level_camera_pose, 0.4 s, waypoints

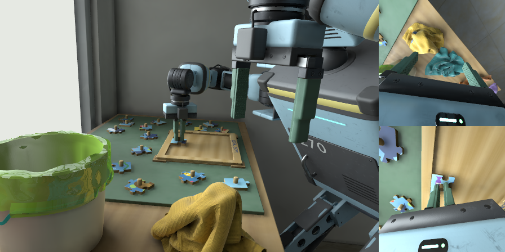R -24 307 968, 0 100 0, 95 0 30, 11. L 104 87 365, 0 100 0, 43 0 -90, 110. Base. Camera 348, 1 26 96, 100 -4 0
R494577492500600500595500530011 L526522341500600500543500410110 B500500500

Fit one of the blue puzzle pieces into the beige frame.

R494577492500600500595500530000
